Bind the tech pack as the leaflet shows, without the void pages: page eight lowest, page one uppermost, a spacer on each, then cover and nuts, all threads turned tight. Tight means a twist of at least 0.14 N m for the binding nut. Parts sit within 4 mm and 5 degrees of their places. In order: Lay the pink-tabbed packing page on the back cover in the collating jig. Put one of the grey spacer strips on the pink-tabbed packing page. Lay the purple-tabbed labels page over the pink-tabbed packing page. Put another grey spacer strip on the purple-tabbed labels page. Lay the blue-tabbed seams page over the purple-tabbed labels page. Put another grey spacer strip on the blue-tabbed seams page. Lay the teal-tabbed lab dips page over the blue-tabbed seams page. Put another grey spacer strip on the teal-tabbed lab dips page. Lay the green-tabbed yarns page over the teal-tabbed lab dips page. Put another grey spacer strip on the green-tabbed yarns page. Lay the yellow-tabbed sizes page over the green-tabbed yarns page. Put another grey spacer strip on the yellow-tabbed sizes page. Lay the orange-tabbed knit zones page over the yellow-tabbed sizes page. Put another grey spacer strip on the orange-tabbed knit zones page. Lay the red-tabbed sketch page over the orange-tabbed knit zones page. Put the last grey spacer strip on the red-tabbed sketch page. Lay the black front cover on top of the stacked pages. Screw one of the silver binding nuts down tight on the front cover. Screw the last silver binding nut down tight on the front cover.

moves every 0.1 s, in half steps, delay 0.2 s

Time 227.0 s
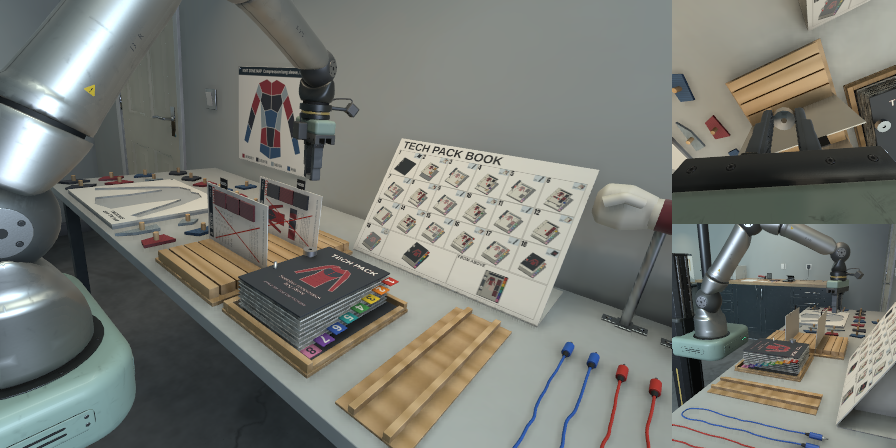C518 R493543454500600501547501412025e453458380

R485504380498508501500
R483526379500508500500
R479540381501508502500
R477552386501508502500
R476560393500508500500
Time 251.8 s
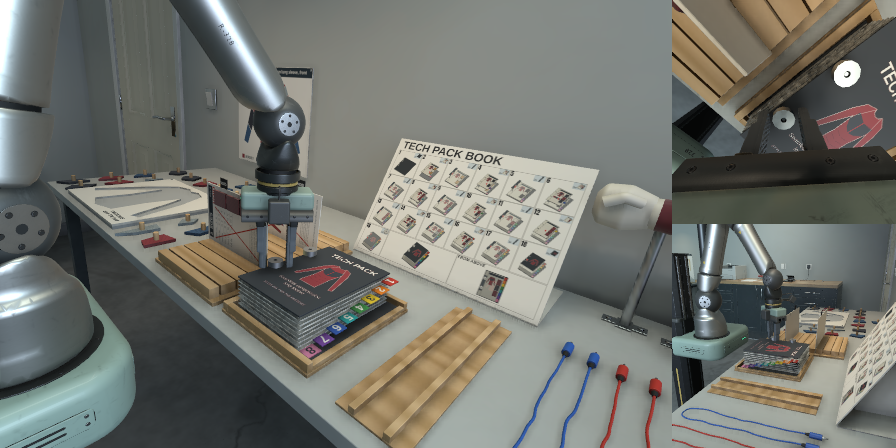C518 R484569390500600500595499533034e432444357

R500500500498386501500
R500500500500386500500
R500500500500384500500
R500500500500384500500
R500500500500386500500
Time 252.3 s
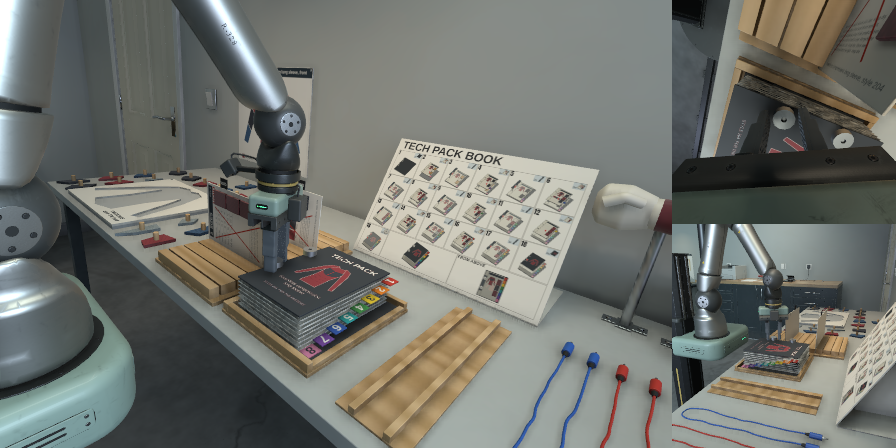C518 R484569390500600500515500599034e433443355

R500500500500386500500
R500500500498386501500
R500500500498386501500
R500500500500386500500
R500500500500384500500
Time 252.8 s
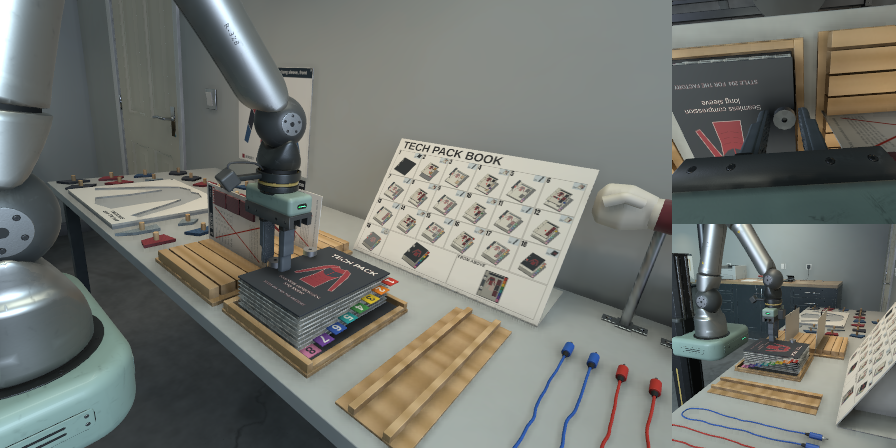C518 R484569390500600500419500558034e434443354

R500500500500386500500
R500500500500386500500
R500500500500386500500
R500500500500384500500
R500500500500384500500
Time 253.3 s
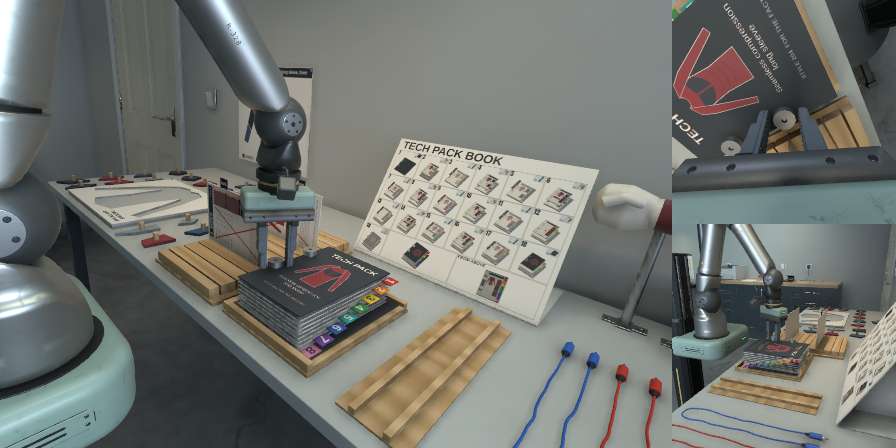C518 R484569390500600500411500455034e436443352

R500500500500386500500
R500500500500386500500
R500500500500390500500
R500500500500418500500
R500500500500452500467
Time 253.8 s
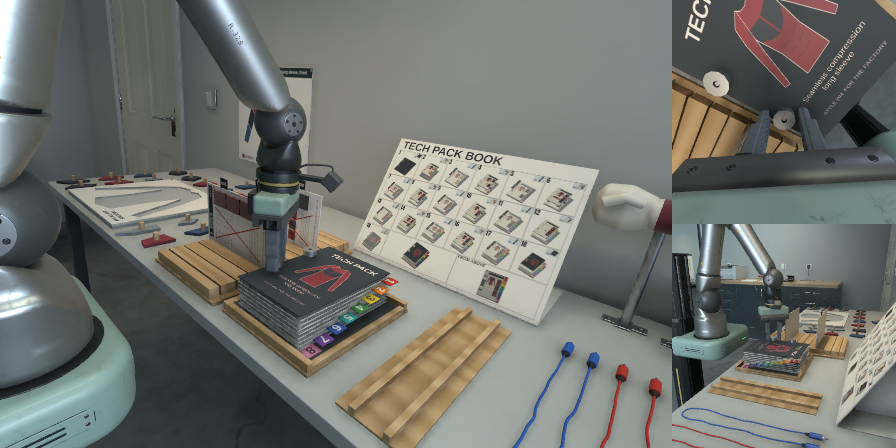C518 R484569390500600500499500400034e437443351

R500500500500478500500
hold
hold
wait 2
R500500500500526500500
R500500500500558500500
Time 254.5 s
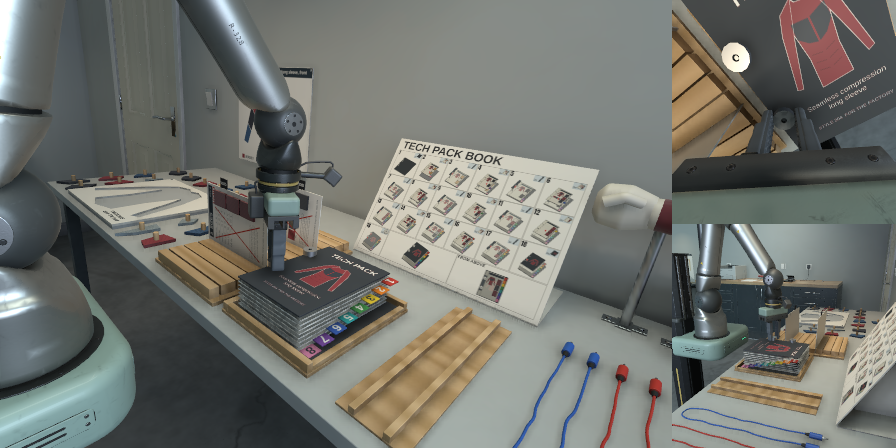C518 R484569390500600500531500405025e437443351

R500500500500586500500
R500500500500604500500
R500500500500612500500
R500502500500614500500
R500502500500616500500
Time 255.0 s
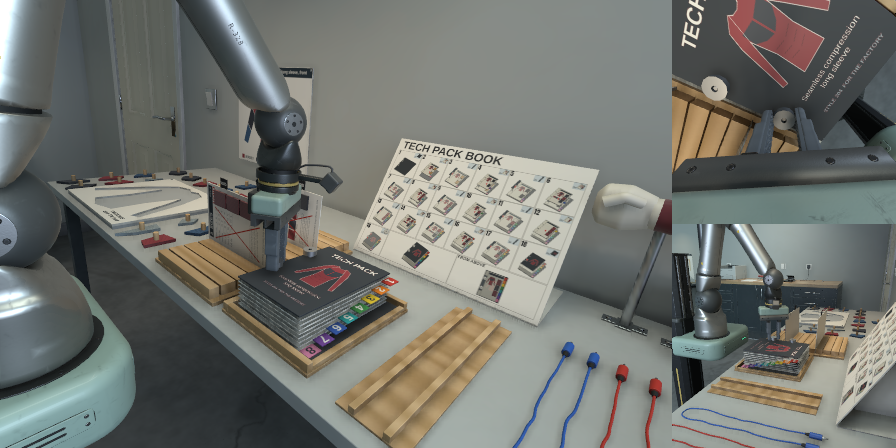C518 R484569390500600500472500404025e437443351

R500502500500616500500
R500502500500616500500
R500502500500616500500
R501502502500614500500
R501502502500614500500
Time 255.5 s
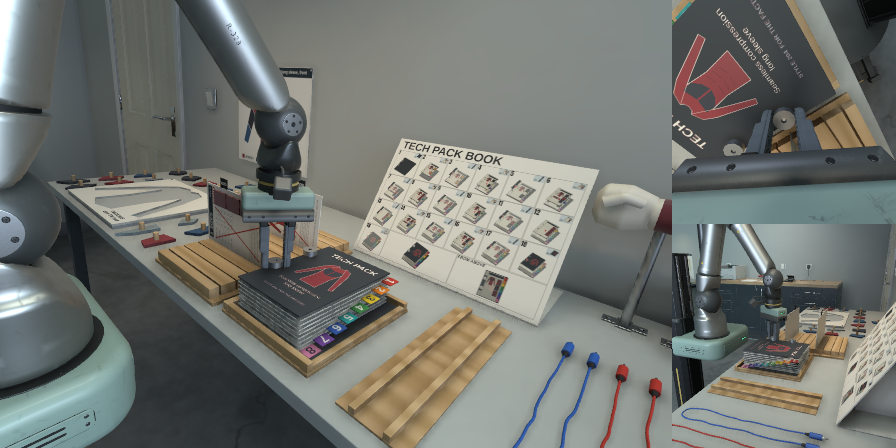C518 R484569390500600500402500481025e436443352

R501502502500616500500
R501502502500616500500
R501502502500614500500
R503502501500614500500
R502502499500616500500
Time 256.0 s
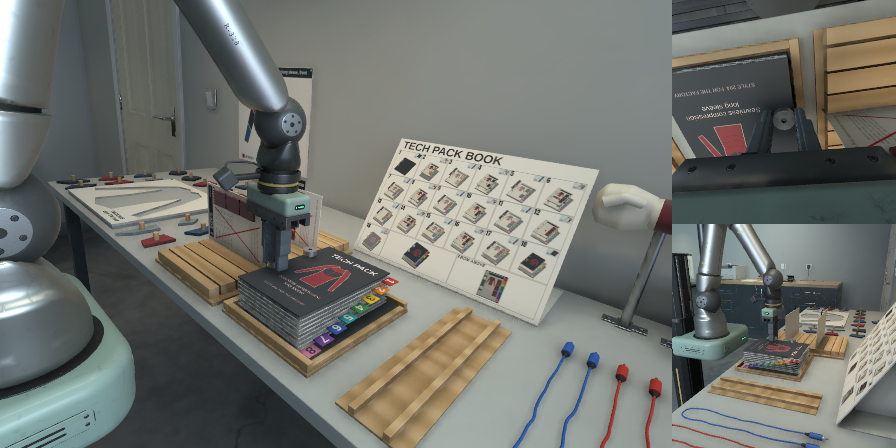C518 R483569390500600500439500579025e435443354

R502502499500616500500
R502502499500616500500
R502502499500614500500
R502502499500606500500e493500514
R502502499500594500500
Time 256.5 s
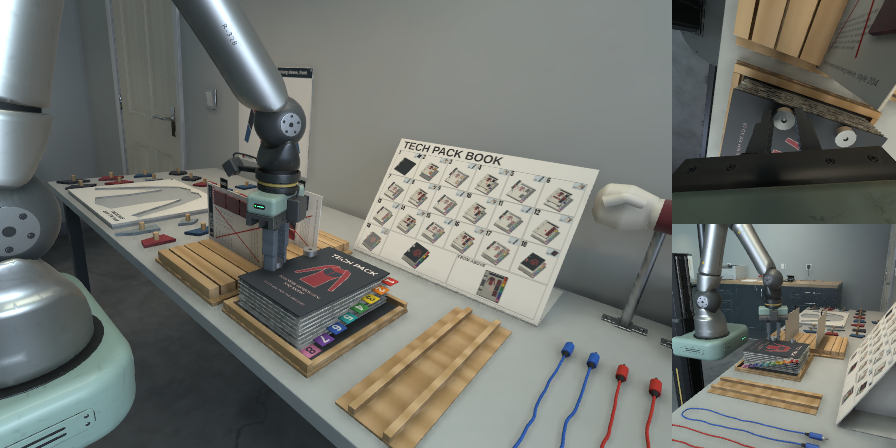C518 R483569390500600500542500591025e434443355

R502502499499576498500
R502502499500562500500
R500500500500548500500
R500500500500536500500
R500500500500524500500
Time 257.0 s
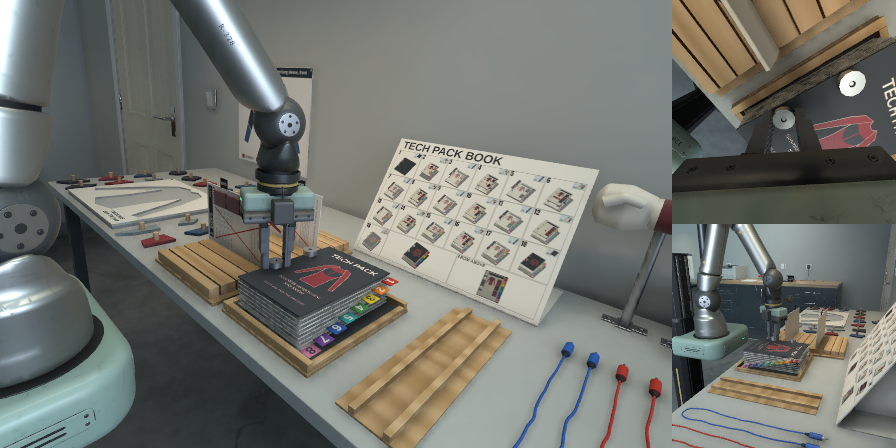C518 R484569390500600500595500532025e432443357

R500500500500514500500
R500500500500508500500
hold
hold
R500500500500506500500
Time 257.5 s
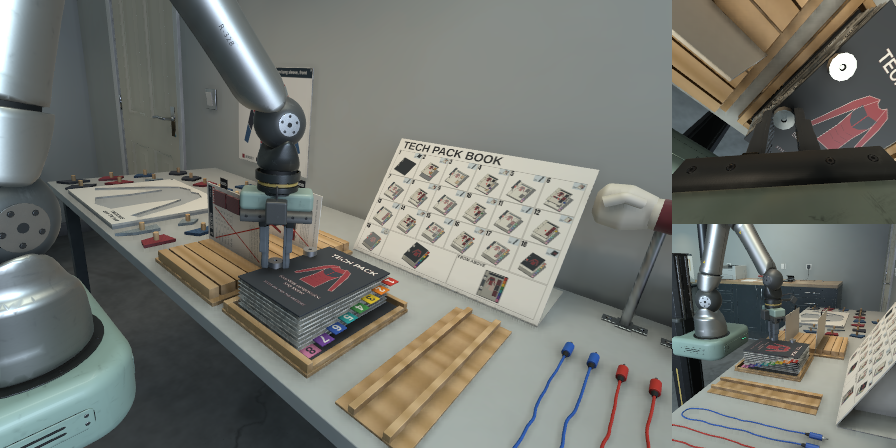C518 R484569390500600500599500511023e432443358

R500500500500508500500
R500500500500510500500
R500500500500514500500
R500500500500530500500
R500500500500544500500
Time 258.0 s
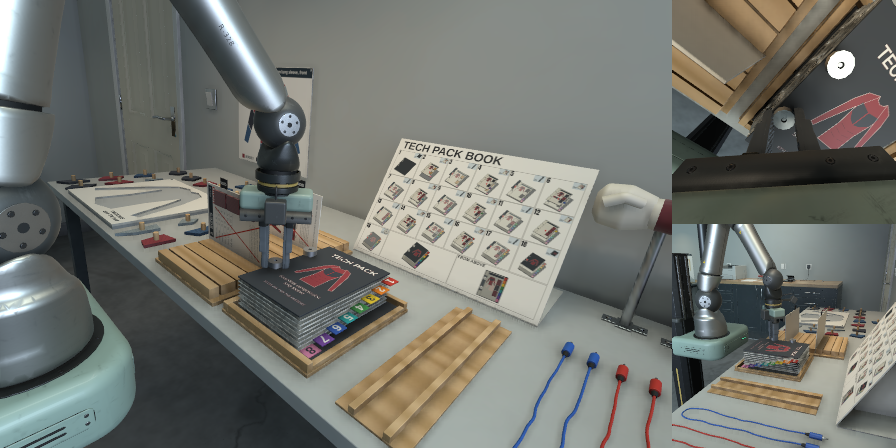C518 R484569390500600500600500507023e432443358

R500500500500544500500
R500500500500538500500
R500500500500528500500
R500500500500518500500
R500500500500510500500
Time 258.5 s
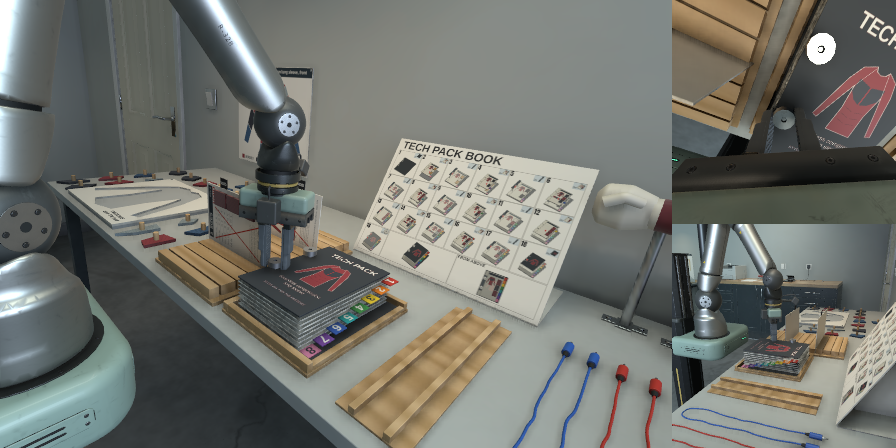C518 R484569390500600500597500474025e431444358

hold
hold
R500500500500502500515
hold
hold
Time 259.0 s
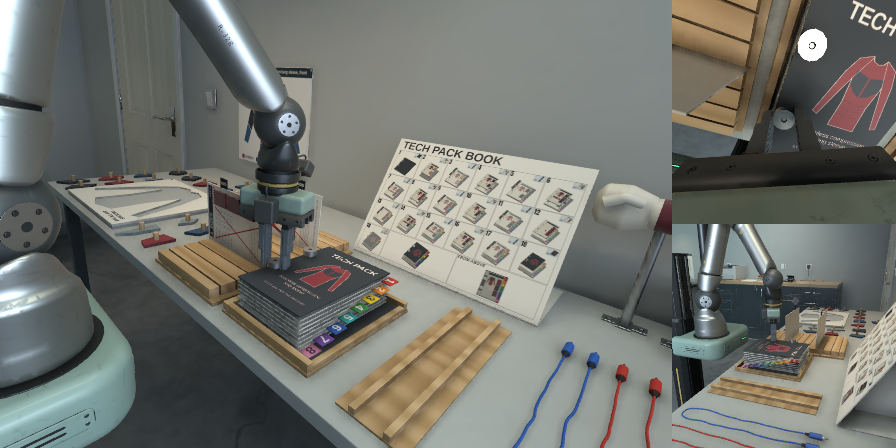C518 R484569390500600500594500467025e431444358

hold
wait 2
R500484500
R500464500
R500444500
R500432500
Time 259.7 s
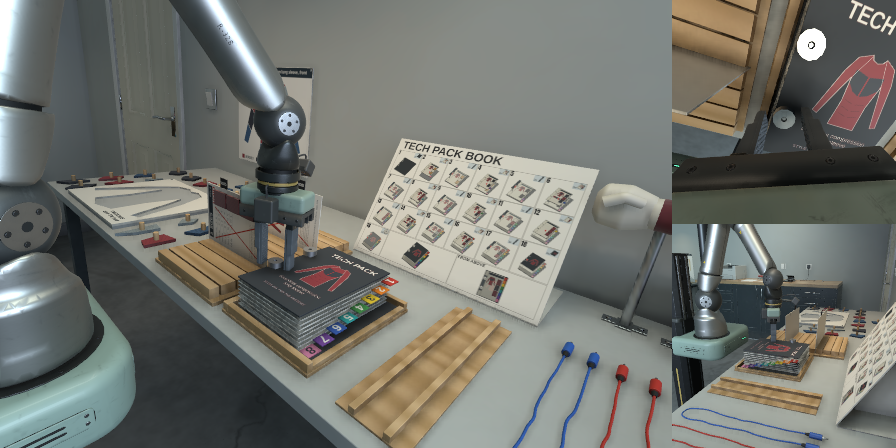C518 R484568390500600500594500466040e431443357

R496416495
R492406491
R491402489
R489404490
R489416490
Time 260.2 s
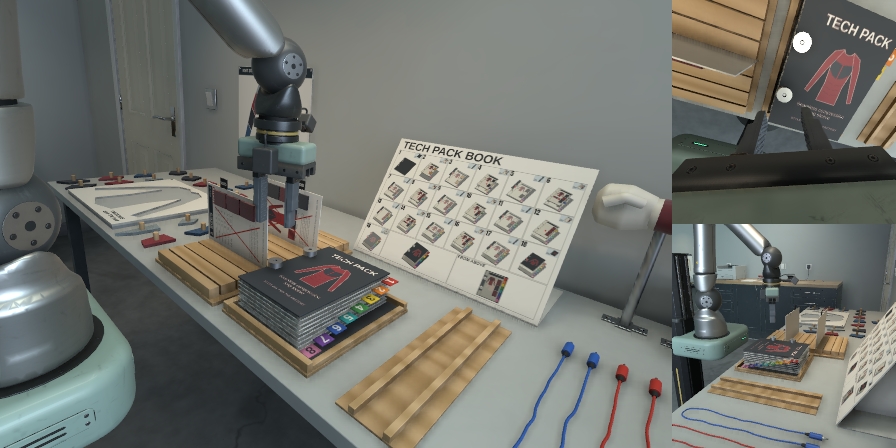C518 R483547389500600500594500466040e424441339

R491434489
R495462493
hold
hold
hold
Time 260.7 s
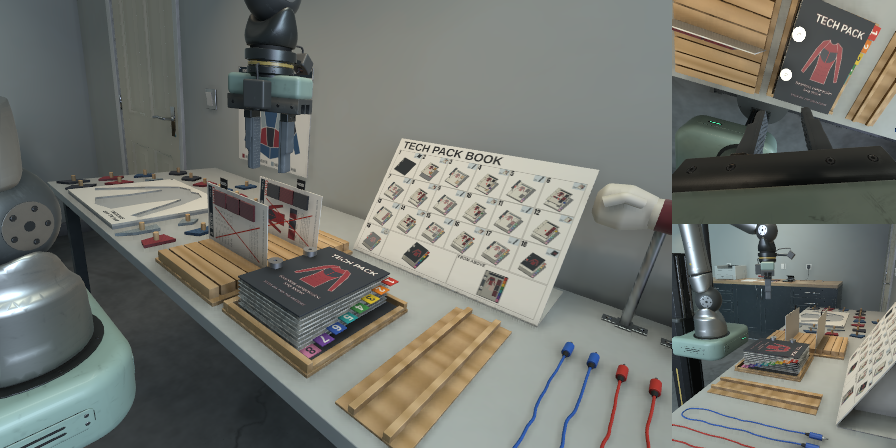C518 R480527386500600500594500466040e420441324

hold
hold
hold
hold
hold
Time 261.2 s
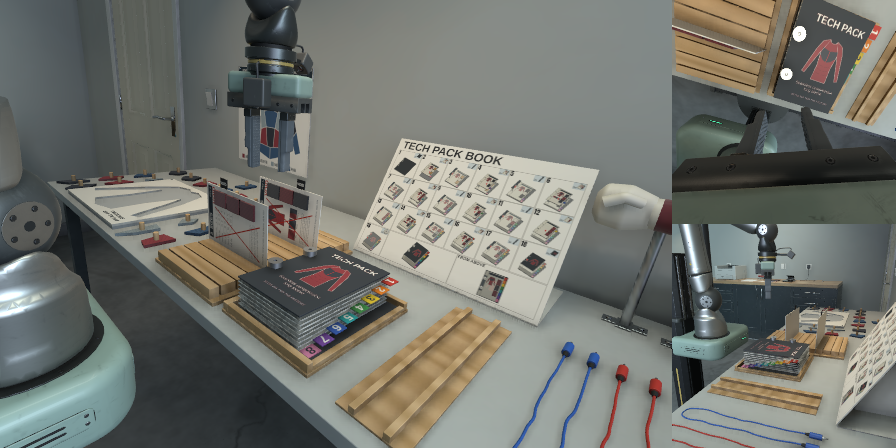C518 R480527386500600500594500466040e420441325

hold
hold
hold
hold
hold
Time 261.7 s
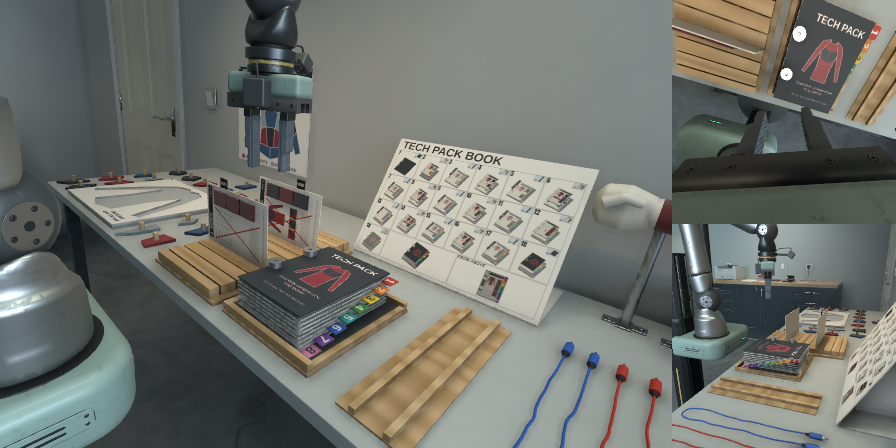C518 R480527386500600500594500466040e420441325

done
